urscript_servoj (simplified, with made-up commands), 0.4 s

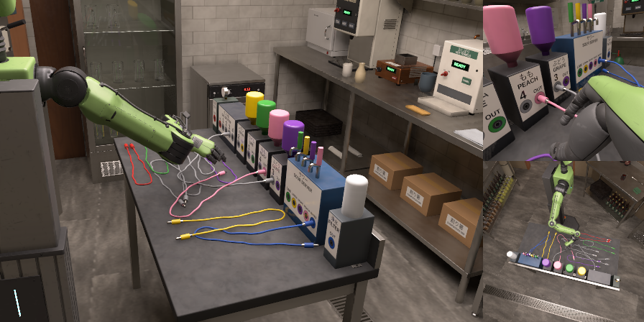R joints -8 55 94 -109 158, 312 -638 110, 23 -62 -75, -86 -49 14, 17, tips 15 25 124, 15 69 125, 6 44 74, -10 41 66. Torso joints 779. Base. Camera -1239 -304 845, 87 -24 -42, -24 -97 4
servoj([-0.1429, 0.9635, 1.6454, -1.9061, 2.7611])
rq_move(211)
set_thumb([0.015, 0.025, 0.124])
set_index([0.015, 0.069, 0.125])
set_middle([0.006, 0.044, 0.074])
set_ring([-0.010, 0.041, 0.066])
set_torso([0.779])
set_base([0.000, 0.000, 0.0000])

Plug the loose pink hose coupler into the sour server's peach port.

servoj([-0.1468, 0.9658, 1.6467, -1.9062, 2.7654])
rq_move(210)
set_index([0.015, 0.070, 0.125])
set_middle([0.006, 0.043, 0.074])
set_ring([-0.010, 0.040, 0.066])
set_base([0.011, 0.000, 0.0567])
